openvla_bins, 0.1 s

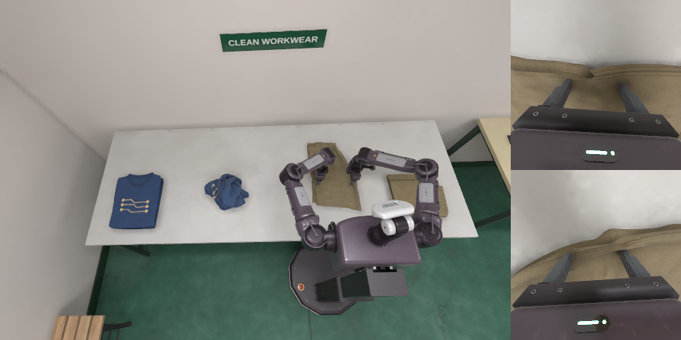R 589 43 1658, 4 44 90, -1 90 -44, 85. L 387 43 1668, 4 44 90, 2 -90 44, 84. Base. Camera 1554, -4 -44 -90

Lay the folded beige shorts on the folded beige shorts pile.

128 129 129 128 128 128 197 128 128 128 128 128 128 194 128 128 128
